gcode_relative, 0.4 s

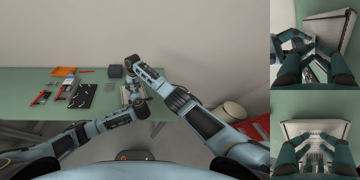R 545 19 922, -3 2 -100, 19 -98 -3, 25, tips 18 -21 132, 19 20 131, -19 21 131, -19 -21 131. L 475 6 932, 77 16 -62, -60 -13 -79, 0, tips 19 6 131, 19 -6 131, -19 -6 130, -19 5 130. Base. Head 0 52. Camera 129 0 1434, 61 0 -79, 0 -100 0

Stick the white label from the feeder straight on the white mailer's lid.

T1 G91 G1 X-10.3 Y-2.3 Z9.5 A0.0 B0.0 C0.0 S26.5
